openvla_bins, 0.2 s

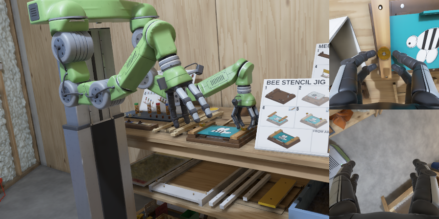R 74 26 898, 36 93 -3, 31 -15 -94, 126, tips 18 -74 147, 18 74 147, -18 74 147, -18 -74 147. L 361 72 1439, 10 97 20, -70 -8 71, 37, tips 19 26 147, 18 -26 146, -18 -26 147, -18 26 147. Base. Camera 461, -10 -97 -20

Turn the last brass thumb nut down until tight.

128 128 128 128 128 128 255 128 128 128 128 128 128 128 128 128 128 128 128 122 128 131 119 42 110 75 128 128 128 128 128 128 128 128 128 128 128 128 128 128 128
